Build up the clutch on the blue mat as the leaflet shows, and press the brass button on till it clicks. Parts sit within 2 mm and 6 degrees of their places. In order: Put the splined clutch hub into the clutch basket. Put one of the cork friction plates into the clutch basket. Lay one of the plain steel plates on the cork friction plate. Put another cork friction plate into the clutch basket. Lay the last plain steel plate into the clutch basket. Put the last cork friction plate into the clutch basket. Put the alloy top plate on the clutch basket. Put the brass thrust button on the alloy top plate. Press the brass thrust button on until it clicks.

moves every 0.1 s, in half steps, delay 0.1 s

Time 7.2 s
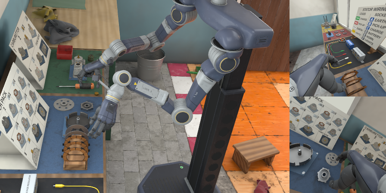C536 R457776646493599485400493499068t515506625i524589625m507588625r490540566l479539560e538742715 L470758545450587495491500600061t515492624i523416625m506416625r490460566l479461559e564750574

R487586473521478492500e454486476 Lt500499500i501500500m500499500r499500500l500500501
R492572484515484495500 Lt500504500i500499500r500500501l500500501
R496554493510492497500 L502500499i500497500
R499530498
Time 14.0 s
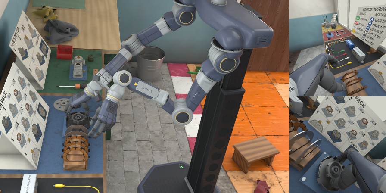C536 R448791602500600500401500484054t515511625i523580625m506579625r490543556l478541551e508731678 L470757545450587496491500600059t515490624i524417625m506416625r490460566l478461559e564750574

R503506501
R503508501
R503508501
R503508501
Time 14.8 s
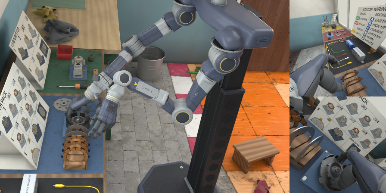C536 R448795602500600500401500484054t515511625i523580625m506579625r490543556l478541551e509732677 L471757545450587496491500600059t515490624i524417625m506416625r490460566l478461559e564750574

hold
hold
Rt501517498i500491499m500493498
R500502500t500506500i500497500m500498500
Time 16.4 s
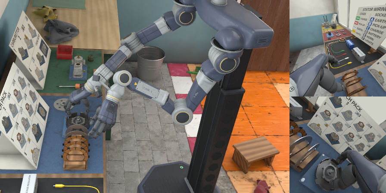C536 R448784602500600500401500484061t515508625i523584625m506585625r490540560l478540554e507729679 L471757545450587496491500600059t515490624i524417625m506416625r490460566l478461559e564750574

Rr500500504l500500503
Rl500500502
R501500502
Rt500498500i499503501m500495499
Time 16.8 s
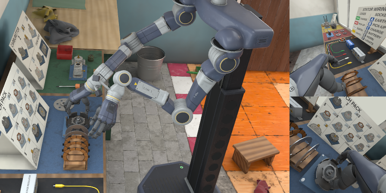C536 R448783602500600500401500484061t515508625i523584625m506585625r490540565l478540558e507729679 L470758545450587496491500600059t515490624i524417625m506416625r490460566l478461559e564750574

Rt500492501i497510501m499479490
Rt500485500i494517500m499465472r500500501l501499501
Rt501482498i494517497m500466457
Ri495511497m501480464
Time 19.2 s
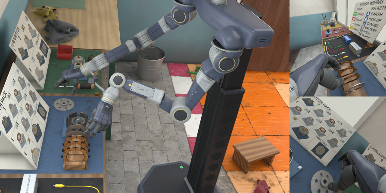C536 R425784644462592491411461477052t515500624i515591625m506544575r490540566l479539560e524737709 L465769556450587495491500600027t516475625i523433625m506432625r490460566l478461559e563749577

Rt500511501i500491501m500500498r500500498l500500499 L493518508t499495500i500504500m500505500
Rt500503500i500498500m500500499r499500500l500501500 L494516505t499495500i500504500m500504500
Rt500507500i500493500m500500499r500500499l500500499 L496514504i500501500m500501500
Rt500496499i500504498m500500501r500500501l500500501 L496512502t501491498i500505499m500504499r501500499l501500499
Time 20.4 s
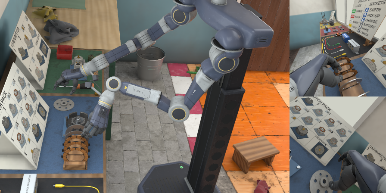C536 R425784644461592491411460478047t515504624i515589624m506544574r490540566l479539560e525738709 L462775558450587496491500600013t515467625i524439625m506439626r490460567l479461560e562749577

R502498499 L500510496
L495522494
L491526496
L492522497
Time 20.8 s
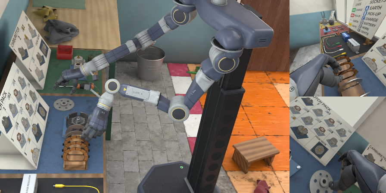C536 R425784644461592491411460478047t515504624i515589624m506544574r490540566l479539560e524737709 L461778557450587496491500600013t515467625i524439625m506439626r490460567l479461560e561749577

L495512498
hold
hold
Lt500495500i500503501m500505500
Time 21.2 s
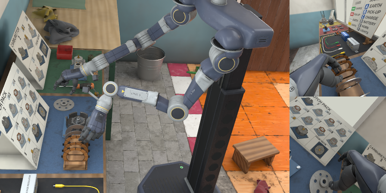C536 R425784644461592491411460478047t515504624i515589624m506544574r490540566l479539560e524737709 L459781557450587496491500600013t515467625i524439625m506439626r490460567l479461560e560748577

Lt500494500i500504501m500506500
Lt500494500i500505500
Lt500494499i500507499m500506499
Lt500495499i500507499m500505499
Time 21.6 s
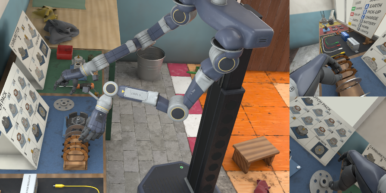C536 R425784644461592491411460478047t515504624i515589624m506544574r490540566l479539560e524737709 L459781557450587496491500600003t515462625i524443626m506444626r490460567l479461560e560748577

Lt500495498i500503499m500503498r500500499
Lt501487495i499504498m500505497r500500497l500500498
Lt502480491i498507496m499508495l501500497
Lt502480491i498508496m499509495r500500497
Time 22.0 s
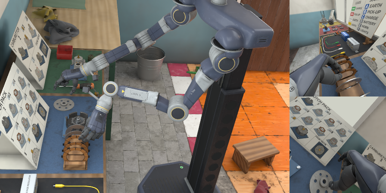C536 R425784644461592491411460478047t515504624i515589624m506544574r490540566l479539560e524737709 L459781557450587496491500600000t515460624i524446625m506446625r490460565l479461559e560748577

L502494499t502481492i498509496r500500497l501499497
L502472499t502482493r500500497
L504448500r500500497l500500498
L515428504503500501500r500500497l500500498
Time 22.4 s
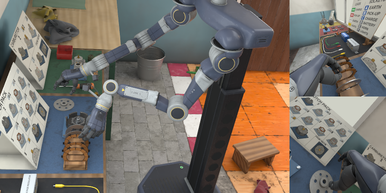C536 R425784644461592491411460478047t515504624i515589624m506544574r490540566l479539560e525737709 L459777557450587496491500600000t515459624i524446625m506446625r490460561l479460555e560748577

L528416506506496504500
L536410513513492504500r500499497l500499498
L539412521522488504500
L533428526529486504500
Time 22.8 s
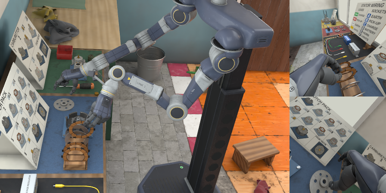C536 R425784644461592491411460478047t515504624i515589624m506544574r490540566l479539560e525737709 L465758559448585500487492599000t515459624i524446625m506446625r491459558l479460553e559747578

L526450529531484504500r499499498l500499498
L520468535532482506500
L515480539532482506500
L511494544532482506500r500498499
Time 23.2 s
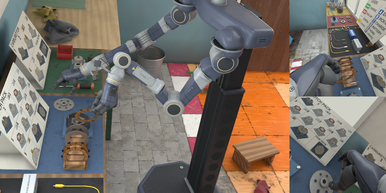C536 R425784644461592491411460478047t515504624i515589624m506544574r490540566l479539560e524737709 L470748567443581513476468592000t515459624i524446625m506446625r490458556l478459551e556745581

L506504544532482506500
L504514543532482506500
L500522545532482506500
L496532547532484506500
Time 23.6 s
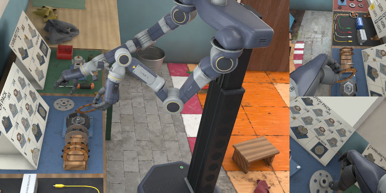C536 R425784644461592491411460478047t515504624i515589624m506544574r490540566l479539560e524737709 L471750578437574524466446577000t515459624i524446625m506446625r490457556l478459551e555745585

L494536546532484506500
L492542542532482506500
L488546539532482506500
L485548537532484506500
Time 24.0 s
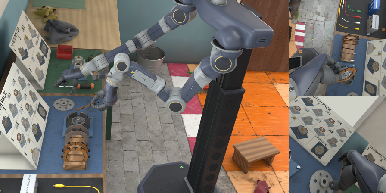C536 R425784644461592491411460478047t515504624i515589624m506544574r490540566l479539560e524737709 L468759588430564532460428556000t515459624i524446625m506446625r490457556l478459551e559746589

L483550533532484506500
L481554530532482506500
L477556525530484507500
L475554517523488506500
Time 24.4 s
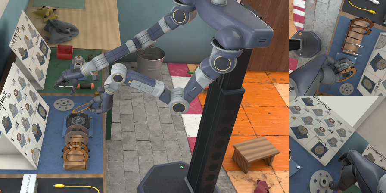C536 R425784644461592491411460478047t515504624i515589624m506544574r490540566l479539560e524737709 L463770596422552536458415531000t515459624i524446625m506446625r490457556l478459551e562748591

L475544508515492504500
L486524503508496503500
hold
hold
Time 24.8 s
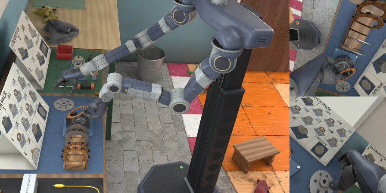C536 R424784644461592491411460478047t515504624i515589624m506544574r490540566l479539560e524737709 L458778598419546537458411519000t515459624i524446625m506446625r490457556l478459551e563748591

hold
hold
hold
L501510497501502502500i497510496
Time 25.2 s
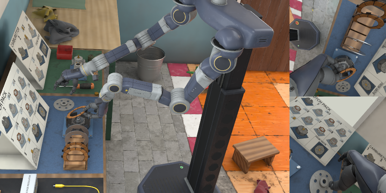C536 R425784644461592491411460478047t515504624i515589624m506544574r490540566l479539560e524737709 L458778598419546537458411520000t515459624i524446625m506446625r490457556l478459551e563748591

L503520496501502506500
L503522496501502506500
L504518498
L504518498
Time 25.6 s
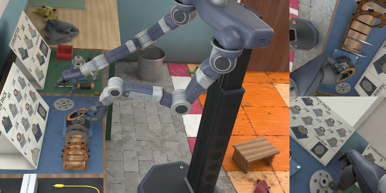C536 R425784644461592491411460478047t515504624i515589624m506544574r490540566l479539560e524737709 L458782598418543538461410520000t515459624i523446625m506446625r490457556l478459551e565749590

L502518499
L502516499
L502514499t502486494i499507497m500506497
Lt501495498i500503499m500502499
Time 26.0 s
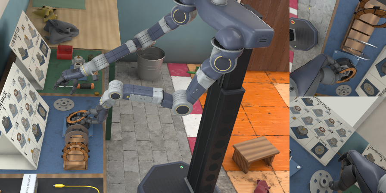C536 R425784644461592491411460478047t515504624i515589624m506544574r490540566l479539560e524737709 L458786597418543538461410520000t515459624i523446625m506446625r490457556l478459551e566750590

Lt500501500i500499500m500499500
L499498503t500502500i499498500m500498500
L501494502t499503500i500497500m500496500
Lt500504500i500496500m500495500
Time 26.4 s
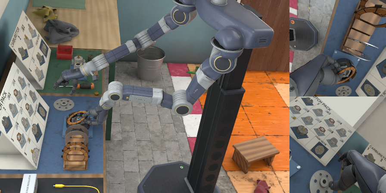C536 R424784644462592491411460478047t515504624i515589624m506544574r490540566l479539560e524737709 L458787597418543538461410520003t516462624i523443625m506445625r490457556l478459551e566750590

L506498499
L515500495t500502500
L520502490
L518504491i500501500
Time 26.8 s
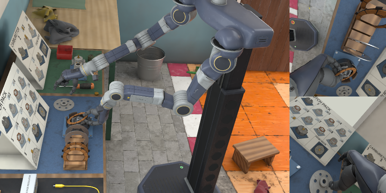C536 R425784644461592491411460478047t515504624i515589624m506544574r490540566l479539560e524737709 L460786597418543538461410520010t516465624i524440625m506440625r490457556l478459551e567750590

L514506493
L514506493
L513504494
L513504494
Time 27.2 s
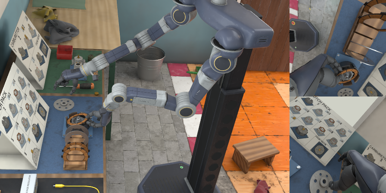C536 R425784644461592491411460478047t515504624i515589624m506544574r490540566l479539560e524737709 L462788595418543538461410520010t516465624i524440625m506440625r490457556l478459551e570752589

L515502495
L519498493t500501500r500501501l500500501
L520496490t500502500r500502504l500501503
L523490488i500499500m500499500
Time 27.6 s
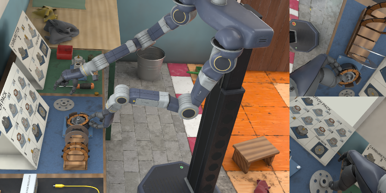C536 R425784644461592491411460478047t515504624i515589624m506544574r490540566l479539560e524737709 L466788594418543538461410520010t516465624i524440625m506440625r490457556l478459551e573753588

L523484488r500502506l501502505
L514490493r500500504l500501504
L505496497r500500503l500500502
Lr500500502l500500502
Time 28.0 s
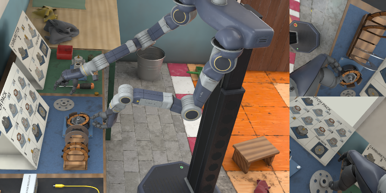C536 R425784644461592491411460478047t515504624i515589624m506544574r490540566l479539560e524737709 L469786592418543538461410520012t515467624i524440625m506439625r490459562l478461557e576754587

Lr500500502l501501502
L500498500499500498500r500500502l501501503
L493490504496500493500r500500502
L484484508492500484500
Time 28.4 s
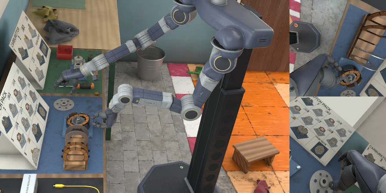C536 R425784644461592491411460478047t515504624i515589624m506544574r490540566l479539560e524737709 L469786592419545538460411521012t515467624i524440625m506439625r490459565l479461559e575754587

L471486514489500474500
L461490520487498469500
L458496519487498469500
L463500516487498470500
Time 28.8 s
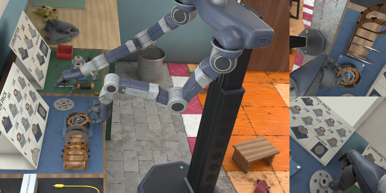C536 R425784644461592491411460478047t515504624i515589624m506544574r490540566l479539560e524737709 L461784596430563533443422527012t515467624i524439625m506439625r490459566l479461560e560747591

L479506511491500478500
L493512504494500487500
L500516500
L502512499
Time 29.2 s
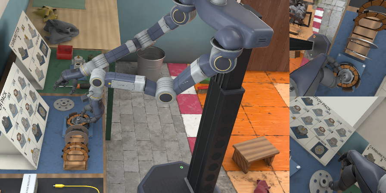C536 R424784644461592491411460478047t515504624i515589624m506544574r490540566l479539560e525738709 L457787598439574528433433532012t515467624i524439625m506439625r490459566l479461560e547737593

L504494498
L504472498
L508458498
L515458495
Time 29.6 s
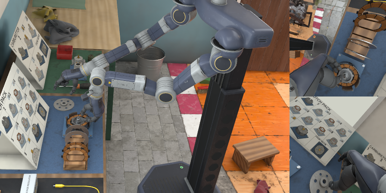C536 R425784644461592491411460478047t515504624i515589624m506544574r490540566l479539560e525738709 L457784597439574528433433532012t515467624i524439625m506439625r490459566l479461560e547737593

L526478489
L532496488
L522502491
hold
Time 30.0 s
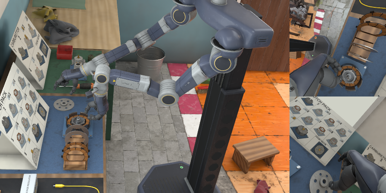C536 R425784644461592491411460478047t515504624i515589624m506544574r490540566l479539560e525738709 L462780596439574528433433532012t515467624i524439625m506439625r490459566l479461560e550739593

hold
hold
L503488496494506501500
L504478494487512500500
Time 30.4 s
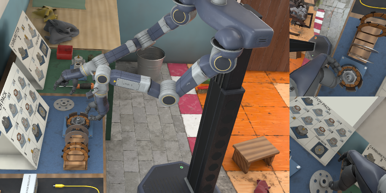C536 R424784644461592491411460478047t515504624i515589624m506544574r490540566l479539560e524737709 L463780595439574528433433532012t515467624i524439625m506439625r490459566l479461560e550740593

L504476489480516501500
L504480485478520500500
L502484481475522499500e493498486
L501486479473522500500
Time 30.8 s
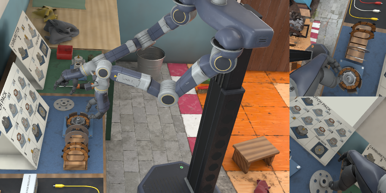C536 R425784644461592491411460478047t515504624i515589624m506544574r490540566l479539560e525737709 L463776593443579524439440551012t515467624i524439625m506439625r490459566l479461560e550740592

L503488479475522499500
L503488479476522501500
L502490477474522502500
L504492476473522500500
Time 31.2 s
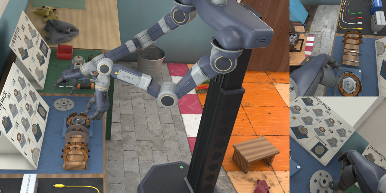C536 R425784644461592491411460478047t515504624i515589624m506544574r490540566l479539560e524738709 L463773588447583518449452572012t515467624i524439625m506439625r490459566l479461560e550740590

L503492474475522499500
L501494475476522501500
L500498478476522501500
L500500478474522502500
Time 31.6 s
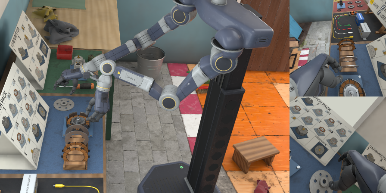C536 R425784644461592491411460478047t515504624i515589624m506544574r490540566l479539560e524738709 L463773582450586510463468587012t515467624i524439625m506439625r490459566l479461560e552742587

L501500479474522502500
L500502482475522499500
L498504483475522499500
L496508484476520501500
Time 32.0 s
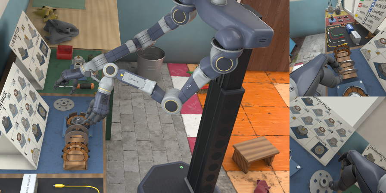C536 R425784644461592491411460478047t515504624i515589624m506544574r490540566l479539560e524738709 L462773578451587502479487597012t515467624i524439625m506439625r490459566l479461560e555745585

L496510488480516501500
L496514491485512501500
L497508495492508502500
hold
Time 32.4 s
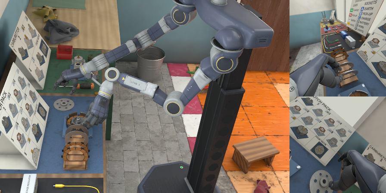C536 R425784644461592491411460478047t515504624i515589624m506544574r490540566l479539560e524738709 L461776575451587495491500600012t515467624i524439625m506439625r490459566l479461560e557746583

hold
hold
hold
hold
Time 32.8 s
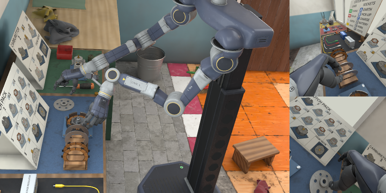C536 R425784644461592491411460478047t515504624i515589624m506544574r490540566l479539560e524738709 L461776575450587495492500600012t515467624i524439625m506439625r490459566l479461560e558747582

hold
hold
L496510497
L492520497501498502500
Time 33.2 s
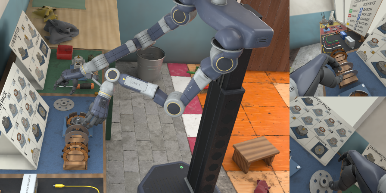C536 R425784644461592491411460478047t515504624i515589624m506544574r490540566l479539560e524738709 L461776575450587495491500600012t515467624i524439625m506439625r490459566l479461560e558747582

L490524498
L490520498
L495512498
hold
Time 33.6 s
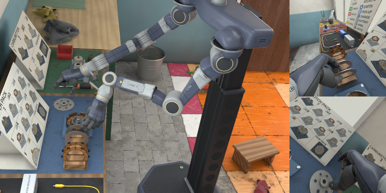C536 R425784644461592491411460478047t515504624i515589624m506544574r490540566l479539560e524738709 L458781575450586495491500600012t515467624i524439625m506439625r490459566l479461560e556746583

hold
Lt500498501i500504500m500503501
Lt500497501i500505500m500504501
Lt500496500i500505500m500504500
